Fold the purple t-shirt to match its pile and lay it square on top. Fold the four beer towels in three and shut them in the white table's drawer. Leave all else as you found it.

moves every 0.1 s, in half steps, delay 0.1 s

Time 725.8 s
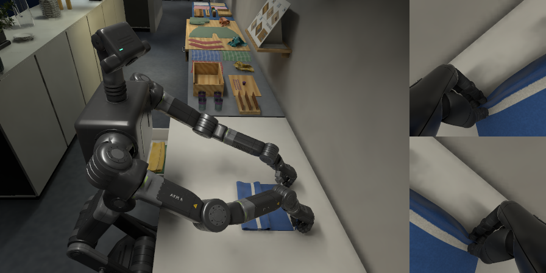C538 R602729406503600500600497504001t514534626i521550626m504550626r487547622l472550609e507666368 L600729456503600500400503496003t515467626i521449626m504450626r487453622l472450609e503667486

R497504497 L497504503
Ri496483491
hold
R497504497i497480490 L497504503
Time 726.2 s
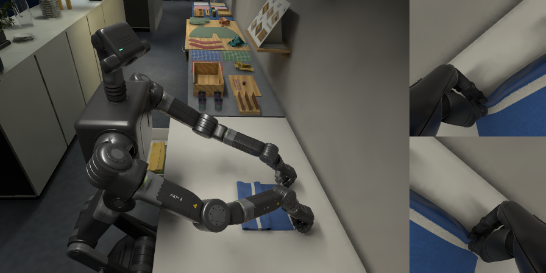C538 R601729406503600500600497504000t515538625i522552626m505550625r487547622l472549609e507666368 L600729456503600500400503496000t515464625i522450626m505448625r487453622l472451609e503667486

Rt505537481i498479490
R497506497
L497506503
R497504497
hold
hold
hold
hold
R497506497 L497504503
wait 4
R497498497 L497500503
R496492498 L497492503503500499500
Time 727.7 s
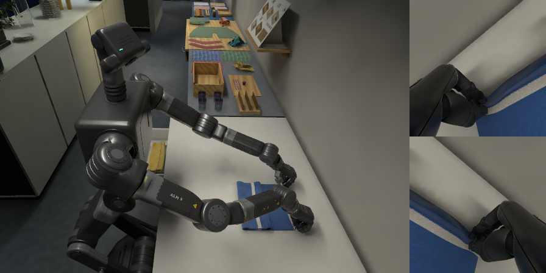C538 R601729406503600500600497504000t515538625i522552626m505551625r487547622l472549609e507666368 L600729456503600500400503496000t515464625i522450626m505448625r487453622l472451609e503667486

R495482498499500497500 L495482502
R492470499500500496500 L491472500502500496500
R487462501501500494500 L487464499501500494500
R484458502501500492500 L485460500500500491500
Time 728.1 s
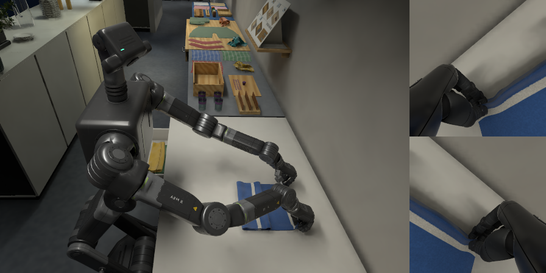C538 R601726406504600500600496504000t515538625i522552626m505551625r487547622l472549609e507667365 L600726456504600501400504496000t515464625i522450626m505448625r487453622l472451609e502668489

R478458501500500491500 L480458500500500491500
R474458499500500491500 L474458499500500491500
R468462499500500491500 L468462499500500489500
R465466500500500489500 L465466500500500489500
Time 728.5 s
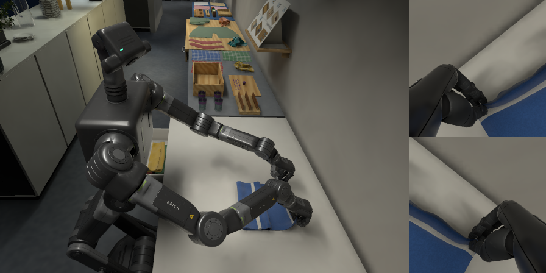C538 R597718406510599500599490504000t515539625i522552626m505551625r487547622l472549609e504669357 L596718456510599501401510496000t515464625i522450626m505448625r487453622l472451609e499672496

R461472500500500489500 L461472498500500489500
R461478500500500489500 L461478498500500491500
R457482498500500491500 L459482499500500491500
R454484499501500492500e478510466 L456484500500500489500
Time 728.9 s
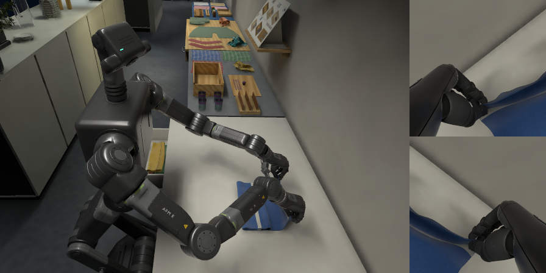C538 R590712405518598500598482504000t515539625i522552626m505551625r487547622l472549609e499672349 L589712455518598501402518496000t515464625i522450626m505448626r487453622l472451609e493676502

R454488499501500492500 L455488497500500491500e474516528
R452490498501500492500 L452492498501500494500
R454494499500500496500 L455494497
R456500500 L455500497501500498500
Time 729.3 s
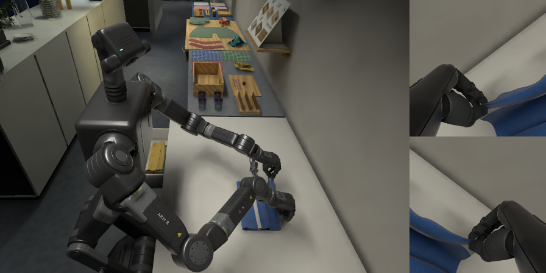C538 R581709405525597501597475504000t515539625i522552626m505551625r487547622l472549609e494675343 L580709455525597502403525495000t515464625i522450626m505448626r487453622l472451609e488680508

R457508498 L459506499
R456514500 L458514501
R457518498 L459518499
R459520499 L459520499
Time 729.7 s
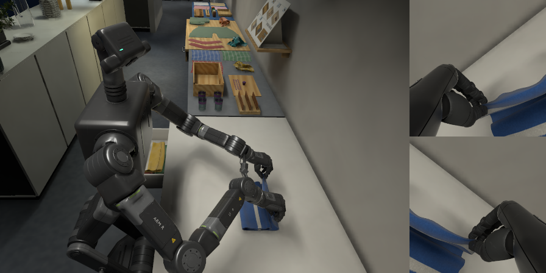C538 R572711405525597501597475504000t515539625i522552626m505551625r487547622l472549609e489678339 L572711454526597502403526495000t515464625i522450626m505448626r487453622l472451609e482684511

R459522499 L461524500499500502500
R461524500501500503500 L461524498500500504500
R463526499499500506500 L465526500499500506500
R468528499499498508500 L468528499500500509500e488504508
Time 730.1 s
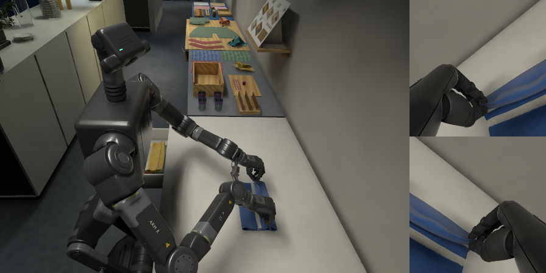C538 R564716404525597501597475504000t515539625i522552626m505551625r487547622l472549609e484681337 L563716454524597502403524495000t515464625i522450626m505448626r487453622l472451609e477687512

R476524500500498511500 L478524501500500509500
R482520501500500511500 L485520500500500509500
R491514500499500508500 L491514500500500509500
R493510501499500506500e506496501 L496510500499500508500
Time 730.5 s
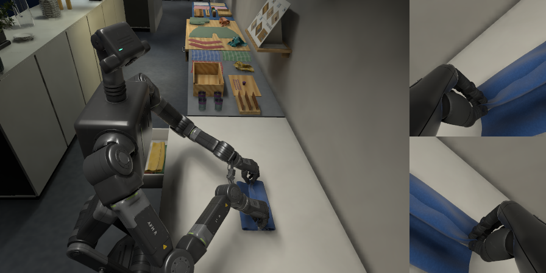C538 R558721404518598501598482504000t515539625i522552626m505551625r487547622l472549609e481682336 L558721454518598502402518495000t515464625i522450626m505448626r487453622l472451609e475688513

hold
hold
hold
hold
R500498500 Lt504463482r500499500
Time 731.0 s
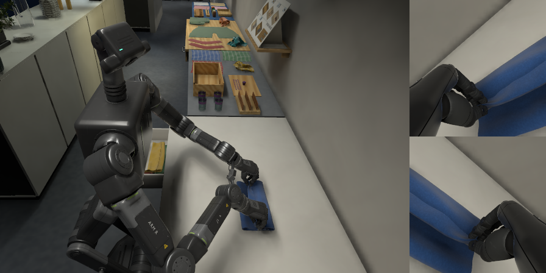C538 R558723404515599500599485504000t515539625i522552626m505551625r487547622l472549609e482681336 L558723454515599501401515495000t515464625i522450626m505448626r487453622l472451609e475688513

R500498500501500503500t503524489i498490495m500498497r499507501l498507501 Lt503475489i498509495m499502497r499492501l498493501
R500496500500500504500t501498498i499510499m499514500r499519501l498517502 L498498499501500503500t500499497i499488501m499486500r498476503l498484502
R500496500500500504500t500479500i499521499m499526501r499526500l499524501 L498496499500500504500t500518500i500477501m499480500r500473500l500473500
R502496501499500506500t500474500i500522499m500522500r500519499l502522499 L500496500499500506500t500522500i500475499m500484499r501482499
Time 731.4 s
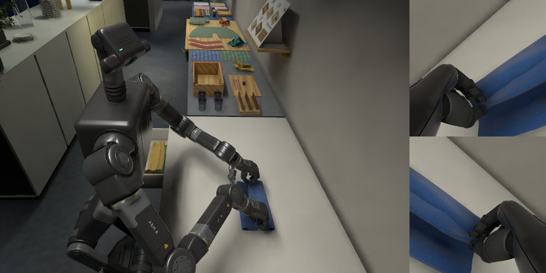C538 R558723404513599500599487505004t515539623i521557625m504559625r486559623l470561611e483681336 L558723454514599501401514495006t515462623i521444626m504440625r486438624l470440611e476688513

R500496500499500506500i500518500m500514500r502508499 L499496502499500508500t500521501m500485500r502493498l501489499
R500494500499500506500t500492500i500508500r501507499l502507499 L499496502t500508500i500492499m500492500r501495499l501494499
R500496500500500504500t500499500i500502500 L500494500500500504500i500498500
R499496502500500504500 L500496500500502504500
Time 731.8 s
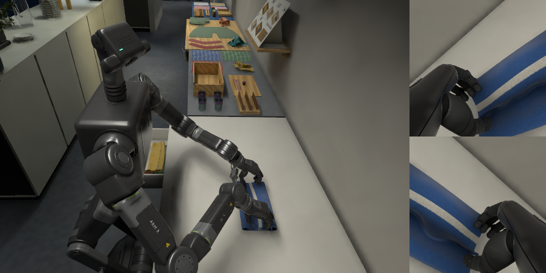C538 R558722404509600500600491505048t515515624i521578625m504577625r487575622l472579610e484680337 L558722454509600501401509495047t515484624i521422625m504423625r488424622l472422610e477687512

Rt500501500 Lt500499500i500501500
R500498500 L497498501499500502500
hold
hold
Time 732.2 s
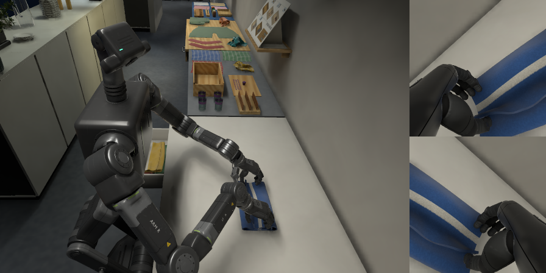C538 R558722404507600500600493505046t515516624i521578625m504578625r487578621l473580610e485680337 L558722454507600501400507496046t515484624i521423625m504422625r488423622l472421609e478686512

hold
R494496499 L496496500
R491494500 L494496499
R487494501 L489494500
R484494502 L485494500
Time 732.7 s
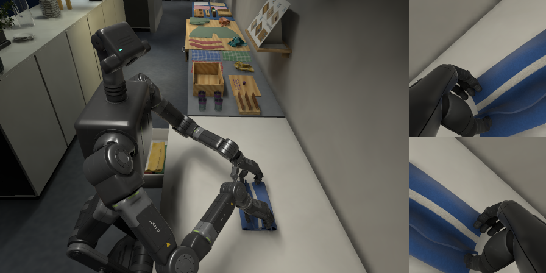C538 R557722404507600500600493505046t515516624i521578625m504578625r487578621l473580610e485680337 L557722454507600500400507496046t515484624i521423625m504422625r488423622l472421609e478686512

R480494500 L482494501
R476494500 L478496499
R473496501 L477496498
R473498501 L477498498
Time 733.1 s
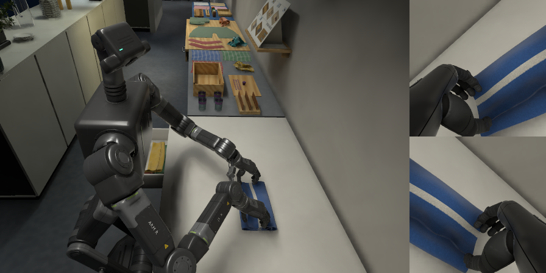C538 R553721404507600500600493505046t515516624i521578625m504578625r487578621l473580610e483680336 L554721453507600500400507496046t515484624i521423625m504422625r488423622l472421609e476687513

R474500499 L478500501
R476500500 L478502499
R482504501 L483504499
R488508501 L487508499
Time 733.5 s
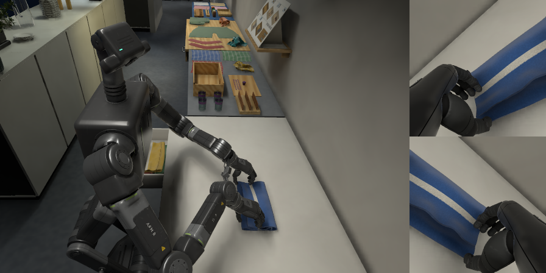C538 R548721404507600500600493505046t515516624i521578625m504578625r487578621l473580610e480681334 L549721453507600501400507496046t515484624i521423625m504422625r488423622l472421609e474688514

R494510499 L493510501
R496508500 L496508500
hold
hold
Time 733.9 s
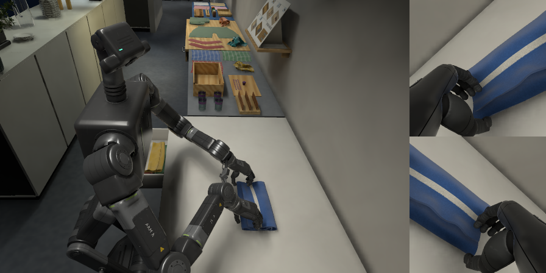C538 R547723404507600500600493505046t515516624i521578625m504578625r487578621l473580610e479682334 L548724453507600501400507496046t515484624i521423625m504422625r488423622l472421609e472689514

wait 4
L500498500
hold
hold
hold
R500504500 L500502500
R500508500 L500504500
R502508501 L497506501
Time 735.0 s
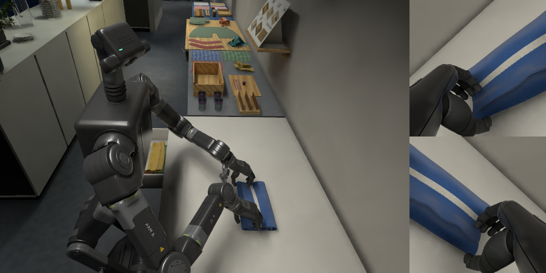C538 R547724404507600500600493505046t515516624i521578625m504578625r487578621l473580610e479682334 L548724453507600501400507496046t515484624i521423625m504422625r488423622l472421609e472689514

R502506501500502500500 L497506501498498499500
L499504502
hold
hold
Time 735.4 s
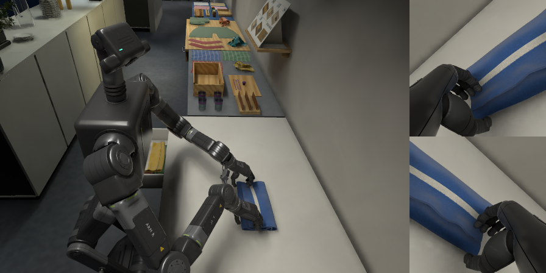C538 R548725404507600500600493504046t515516624i521578625m504578625r487578621l473580610e479683335 L548725453507600500400507495046t515484624i521423625m504422625r488423622l472421609e471689514

L498500499
R500502500 L498502499
R500504500 L498504499
R497504501 L499504502
R497504501 L499504502
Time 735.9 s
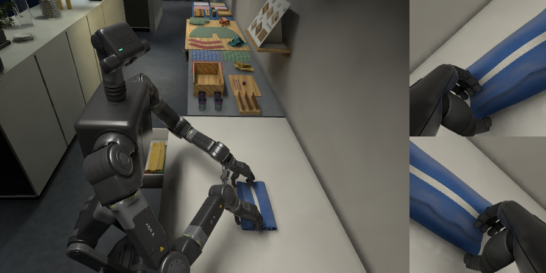C538 R548726404507600500600493504046t515516624i521578625m504578625r487578621l473580610e479683335 L548726453507600500400507495046t515484624i521423625m504422625r488423622l472421609e471690514

R499504502 L499504502
R500504500 L498504499
R500504500 L498504499
R498504499 L500504500
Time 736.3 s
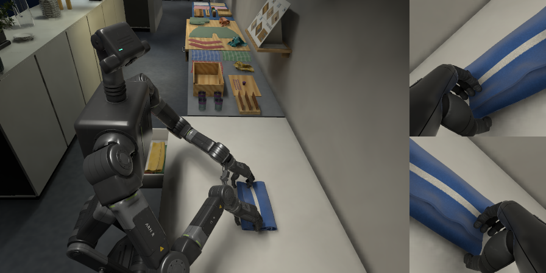C538 R548727404507600500600493504046t515516624i521578625m504578625r487578621l473580610e478683335 L549727453507600500400507495046t515484624i521423625m504422625r488423622l472421609e471690514

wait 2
Rm500499500 Lm501500500
hold
Ri500499501
R500500500 L497500501
R500502500 L497502501
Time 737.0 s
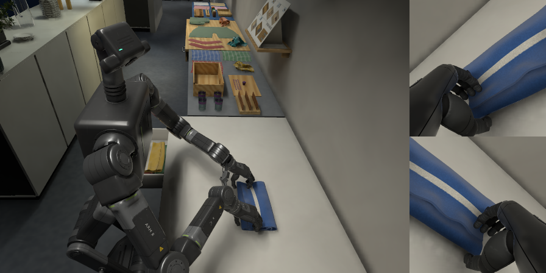C538 R548728404507600500600493504046t515516624i521577626m504577625r487578621l473580610e478683335 L549727453507600500400507495046t515484624i521423625m505423625r488423622l472421609e471690514

L500504500m500501501
R499504502
Lm499501501
Ri500500499
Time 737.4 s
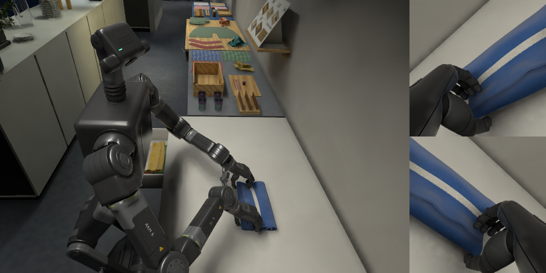C538 R548728404507600500600493504045t515516624i521576626m504577625r487578621l473580610e478684335 L549728453508600500400508495045t515484624i521423625m504423626r488423622l472421609e471690514

R498502499i500501499 Li499499501
L499504502
Rm500501500
L499502502i500499500
Lm500500499
hold
R500502500 L499504502
R500504500
Ri501500501 Li501499499
L499504502
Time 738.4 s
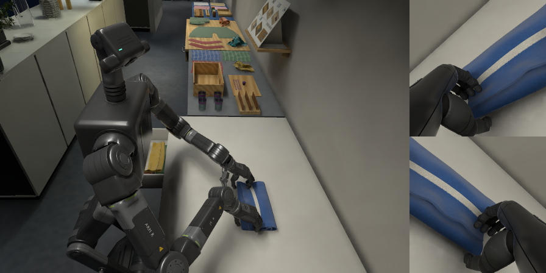C538 R548728404508600500600492504046t515516624i521577625m504577625r487578621l473580610e478684335 L549728453508600500400508495046t515484624i521423625m504423625r488423622l472421609e470690514

hold
R500504500 Lm501500501
L500504500
Ri500501500
Li500500501
Lm500500501
Ri500501500
Rt500505500i500495500m500496500r500495500l500497500 Lt500495500i500504500m500505500r500505500l500505500
Li500505500
Rt500505500i500495500m500496500r500495500 Lt500495500i500505500m500506500r500506500l500505500
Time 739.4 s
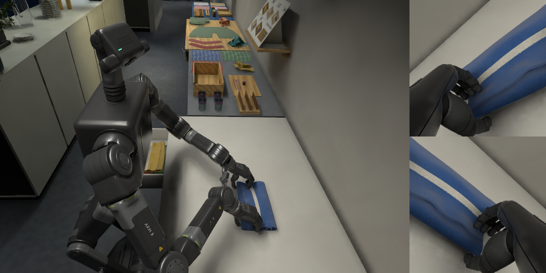C538 R548728404508600500600492504044t515517624i521576626m504577625r487577621l473579610e478684335 L549728453508600500400508495044t515483624i521424626m504423626r488423622l472422609e470690513

R497504501t500504500i500494500m500496500r500495500l500497500 Lt500496500i500505500m500505500r500506500l500505500
Rt500504500i500494500m500496500r500495500 Lt500496500i500506500m500505500r500506500l500505500
R496506500t500504500i500494500m500496501r500495500l500497500 Lt500496500i500506500m500505500r500506500l500505500
Rt500504500i500493499m500496500r500495500l500497500 Lt500496500i500506500m500505500r500506500l500505500
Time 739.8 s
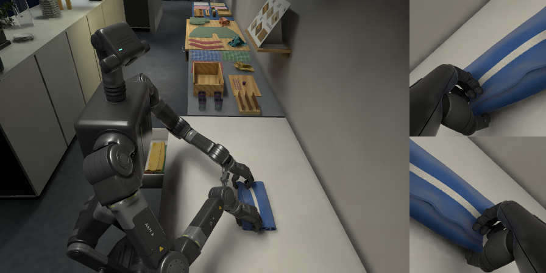C538 R548728404508600500600492504034t515523624i521571626m504572625r487570621l473575610e478684335 L549728453508600500400508495033t515477624i521429626m504429625r488431622l473429609e470690513

Rt500504500i500493499m500495500r500495500l500497500 Lt500496500i500507500m500505500r500506500l500505500
Rt500504500i500493500m500495500r500495500l500496500 Lt499496500i500507500m500505500r500506500l500505500
Rt500504500m500496500r500495500l500496500 Lt499495500i500507499m500504500r500506500l500505500
Rt500505500i500494500m500496500r500495500l500495500 Lt500495500i500508499m500504500r500506499l500505500
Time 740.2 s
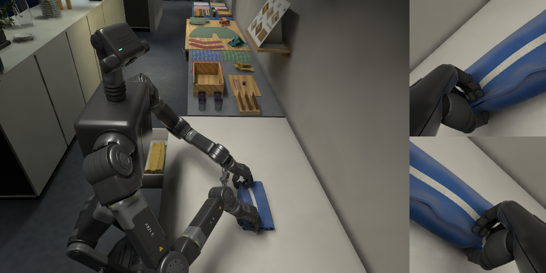C538 R548728404508600500600492504024t515527624i521566626m504567625r487564621l472571610e478684335 L549728453508600500400508495023t515473625i521435626m504435625r488438622l473435609e471690513

Ri500492499m500495500r500495500l500495499 Lt500495499i500508499m500504500r500506499l500505500
Rt500504500i500492499r500495500l500494499 Lt500494500m500504501r500506500l500505500
R496506500t500505500i500493499m500496500r500495500l500494500 Lt500494500i500507500m500504501r500505500l500505500
Ri500498499m500495500r500495500 Li500507500m500504501r500505500l500505500
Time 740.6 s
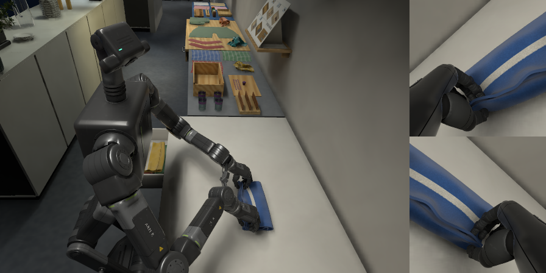C538 R548728404508600500600492504015t515531625i521560626m504562625r487557622l472565609e478684335 L549728453508600500400508495014t515469625i521441626m504440625r487445622l473441609e471690513

Rt499506499r500495500l500495500 Lt499492499i499508499m500505500r500506499l500505500
Rt499507500m500495500r500495500l500494500 L497506501t499491499i499503499m500506500l500505500
R498506499t499507499i500499500m500499499r500495500l500494500 Lt500496499m500506499l500505500
Rt500508498i500496499m500497499r500502500l500497500 L497506503t500488496i500509497m500503498
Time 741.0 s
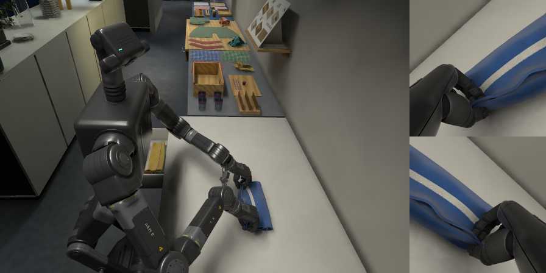C538 R548728404508600500600492504012t515533625i521560625m504560626r487551622l472558609e478684335 L549728453508600500400508495009t515467626i521444627m504443626r487451622l472447609e471690513

Rt502522492i499488497m500492497r500502500l501498500 Lt502475490i499517494m500507496
Rt504532485i499482493m500488496 Lt504463484i498523491m500510495r500501500
Rt504534482i499480492m501488495 Lt504461481i497524489m500511495
R496504498l500499500
